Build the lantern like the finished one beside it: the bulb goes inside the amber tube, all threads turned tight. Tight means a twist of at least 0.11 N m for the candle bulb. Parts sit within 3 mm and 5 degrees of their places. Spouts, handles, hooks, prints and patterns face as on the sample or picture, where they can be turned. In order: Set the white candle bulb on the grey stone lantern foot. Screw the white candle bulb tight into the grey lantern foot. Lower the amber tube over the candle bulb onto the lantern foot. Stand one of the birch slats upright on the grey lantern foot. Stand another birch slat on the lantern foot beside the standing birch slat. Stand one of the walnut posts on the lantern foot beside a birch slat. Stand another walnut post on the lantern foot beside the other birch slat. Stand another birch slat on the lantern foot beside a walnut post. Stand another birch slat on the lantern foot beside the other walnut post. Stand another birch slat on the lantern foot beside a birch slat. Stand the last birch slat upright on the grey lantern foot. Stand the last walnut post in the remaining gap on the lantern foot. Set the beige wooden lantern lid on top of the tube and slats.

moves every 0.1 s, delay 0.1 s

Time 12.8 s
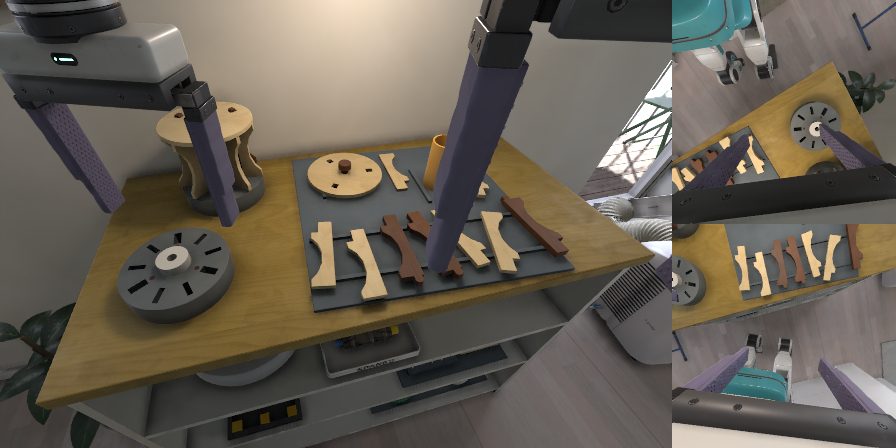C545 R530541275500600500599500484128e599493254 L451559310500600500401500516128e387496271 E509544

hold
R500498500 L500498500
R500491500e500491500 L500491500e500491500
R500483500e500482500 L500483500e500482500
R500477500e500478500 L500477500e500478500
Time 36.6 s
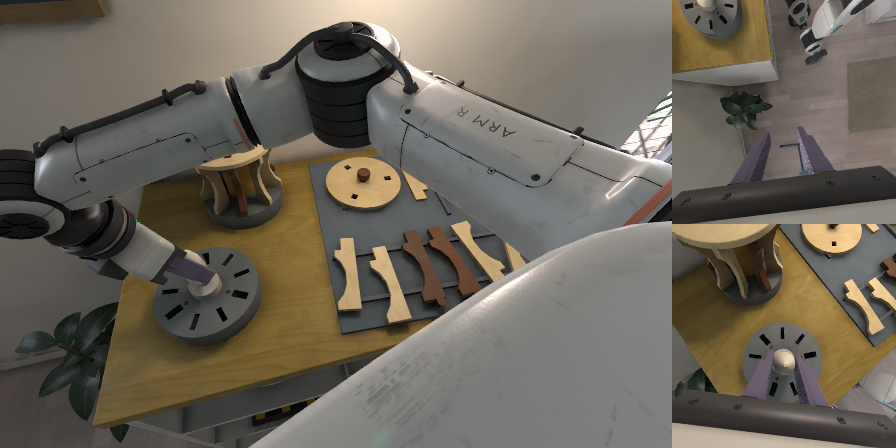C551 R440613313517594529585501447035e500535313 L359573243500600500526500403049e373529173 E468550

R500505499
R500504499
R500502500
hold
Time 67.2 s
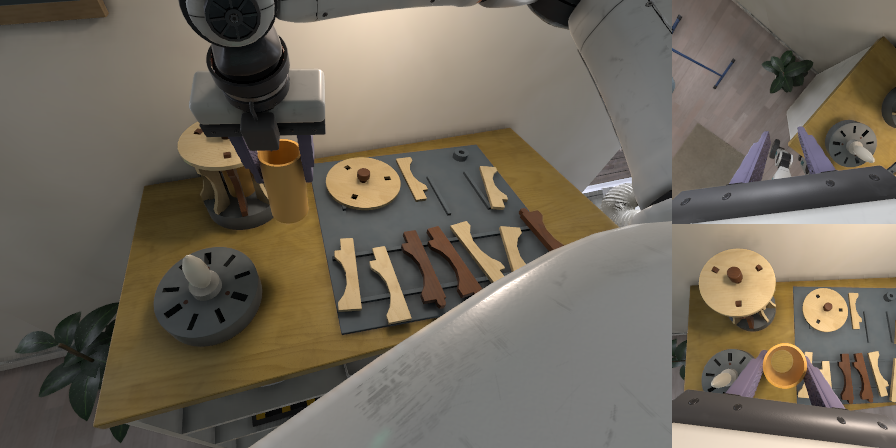C551 R472579331500594534600499502061e545514328 L376576278500600501547499588051e373523204 E468550

R455499476
R455500476
R455500476e454497484
R457500477e457497482
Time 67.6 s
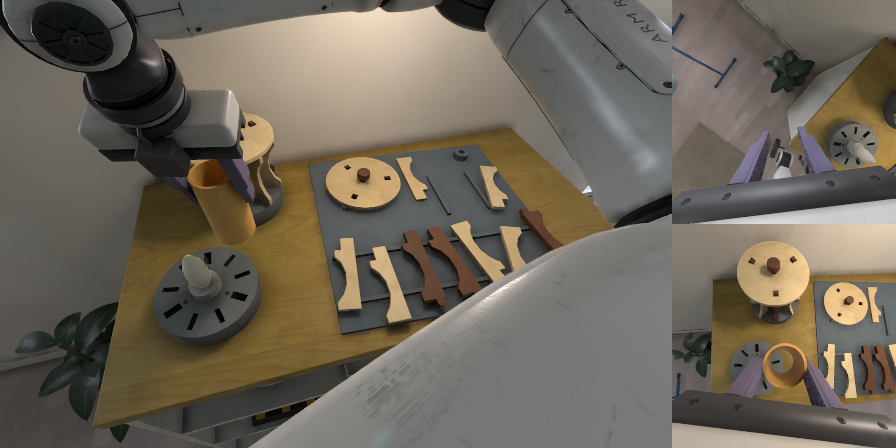C551 R452578320500594534600499502061e523513323 L376576278500600500547500588051e373523204 E468550

R464501481e464500483
R472503486
R484505492
R493506496
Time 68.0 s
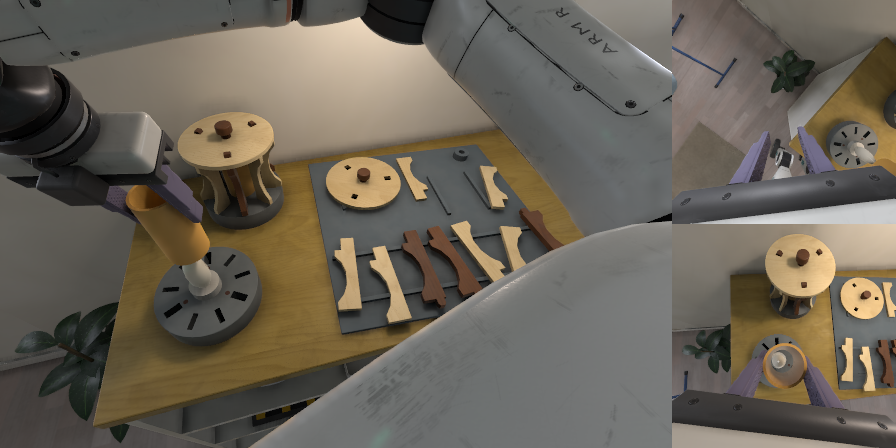C551 R440580314500594534600499502061e511514317 L376576278500600500547500588051e373523204 E468550

R497504499
hold
hold
R501500500
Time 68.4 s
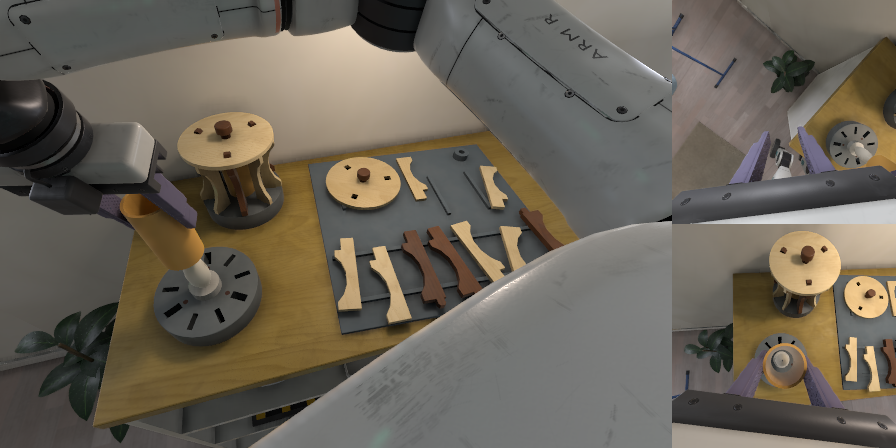C551 R439581313499594534600500503061e510515317 L376576278500600500547500588051e373523204 E468550

hold
hold
hold
R500503500
R500508500
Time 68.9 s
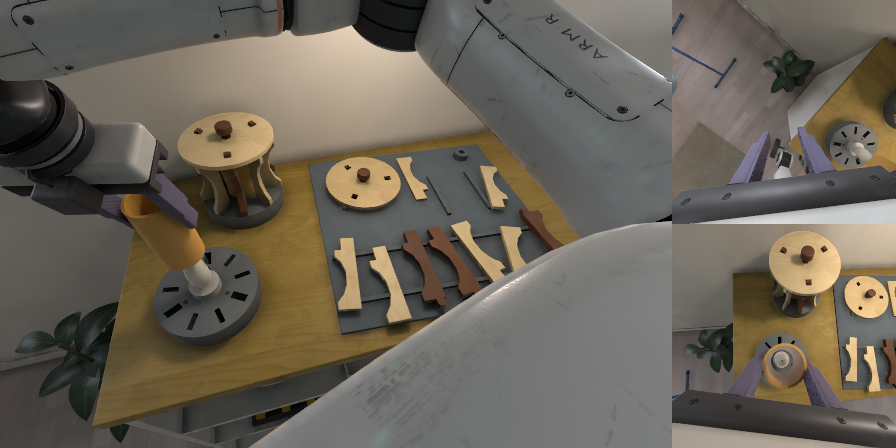C551 R439581313499594534600500503061e510515317 L376576278500600500547500588051e373523204 E468550

R500515500
R500522500
R500528500
R501531500
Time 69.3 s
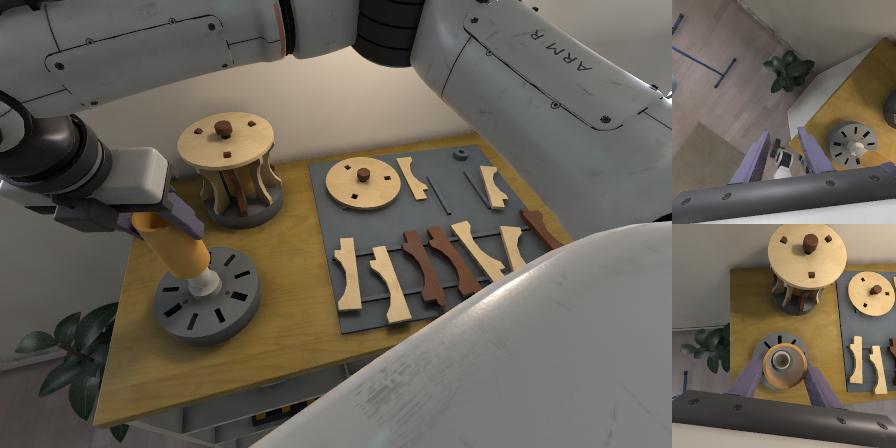C551 R439591313499594534600500503061e509520318 L376576278500600500547500588051e373523204 E468550

R500529500e497512501
R500524500
R500517499
R500510499
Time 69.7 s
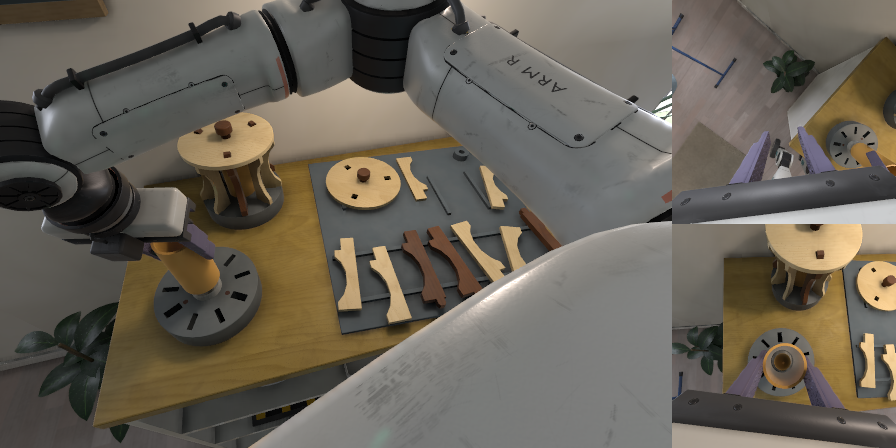C551 R439602313499594534600500503061e508525318 L376576278500600500547500588051e373523204 E468550

R500504500
hold
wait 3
R500501500
R500503500
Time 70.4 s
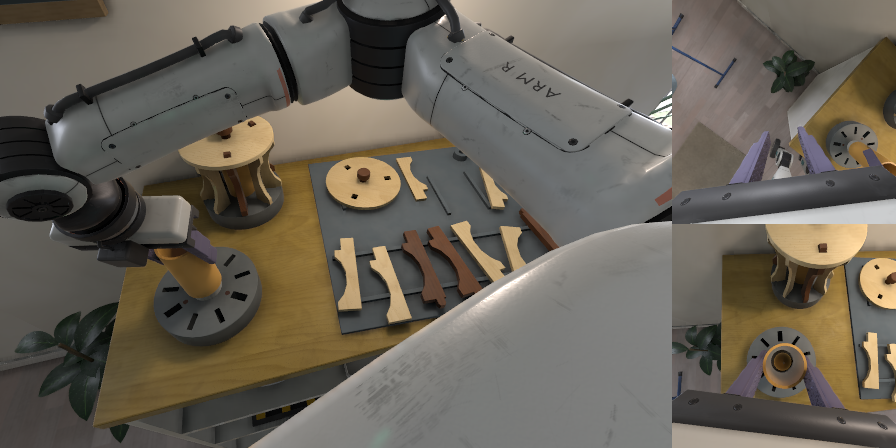C551 R439603313499594534600500503061e508526318 L376576278500600500547500588051e373523204 E468550

R500505501
R500505500
R500504500
R500504500
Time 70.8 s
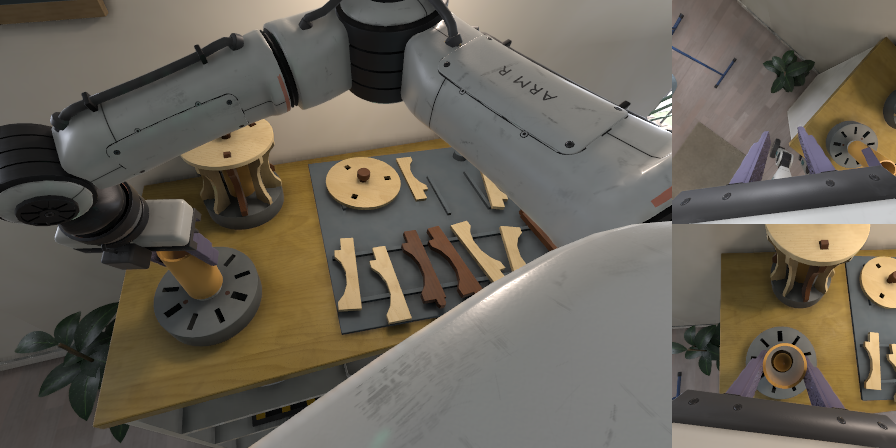C551 R439605313499594534600500503061e508527318 L376576278500600500547500588051e373523204 E468550

R500505500
R500505500
R500505500
R500505500
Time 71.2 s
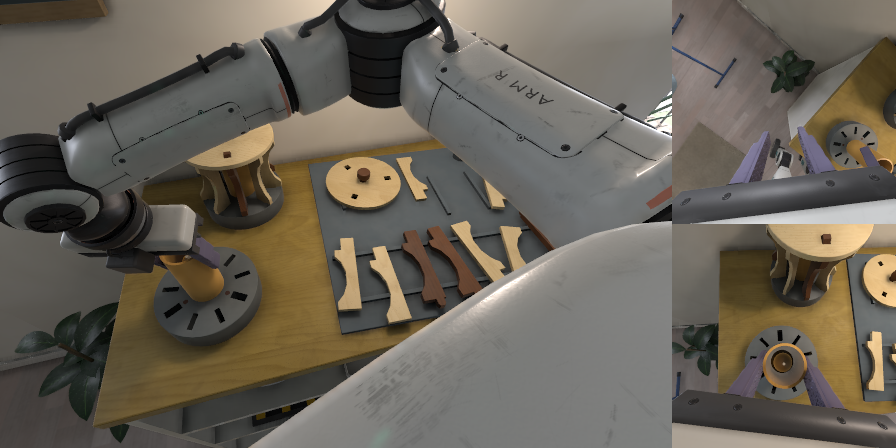C551 R439607313499594534600500503061e508528319 L376576278500600500547500588051e373523204 E468550

R500504500
hold
hold
R500500500
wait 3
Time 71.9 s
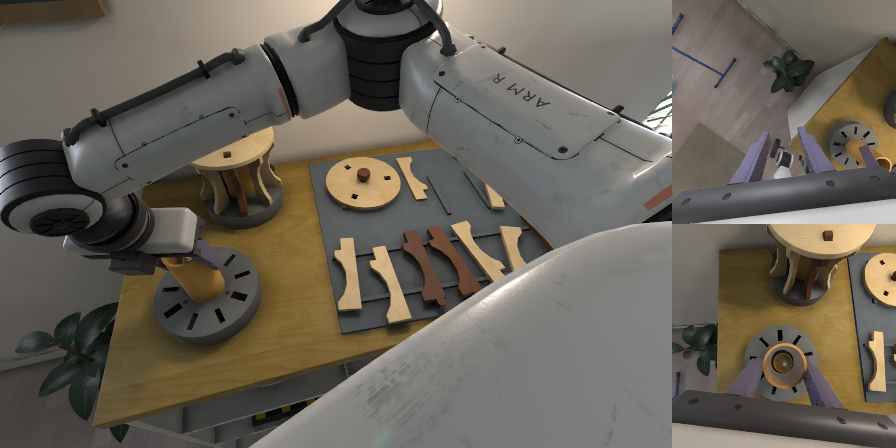C551 R439608313499594534600500503061e508529319 L376576278500600500547500588051e373523204 E468550

R500500500500500500517
hold
hold
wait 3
R500498500
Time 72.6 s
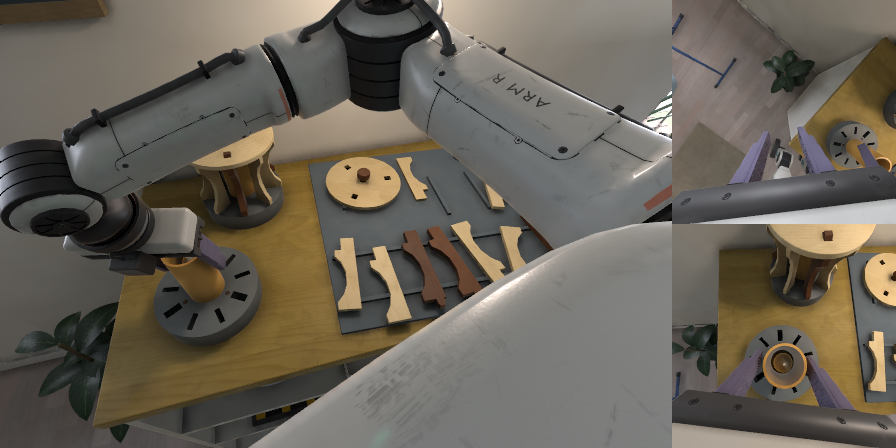C551 R439608313499594534600500503078e508529319 L376576278500600500547500588051e373523204 E468550

R500494500
R501486500
R503475500
R508469501499500500500
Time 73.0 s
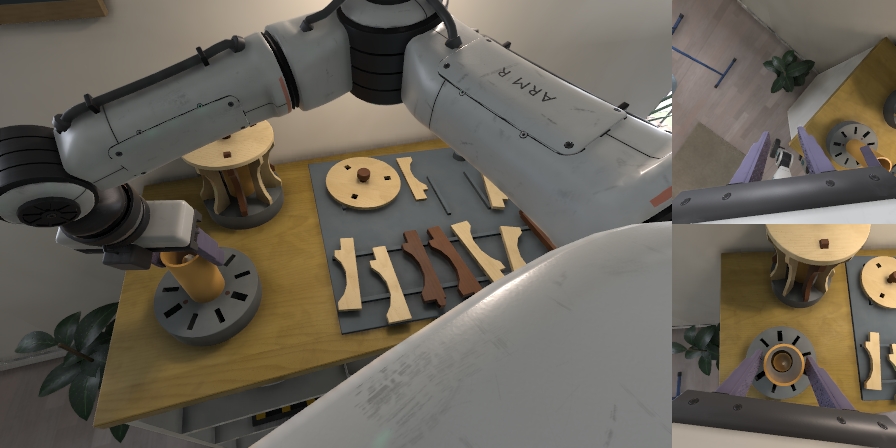C551 R440601313499594534600500503078e509526319 L376576278500600500547500588051e373523204 E468550

R518472502497500500500
R529481503495500499500
R540493504494499499500e539494517
R549501505493499499460e547499518
